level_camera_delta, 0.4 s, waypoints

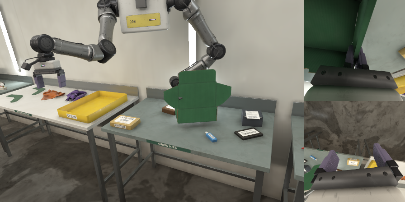R -460 224 869, -1 100 -8, -99 0 14, 94. L 121 573 1335, 0 100 -3, -100 0 1, 9. Base. Camera 710, -3 36 93, 100 9 0

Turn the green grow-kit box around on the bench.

R500500500 L499499534500550500491 B500500500
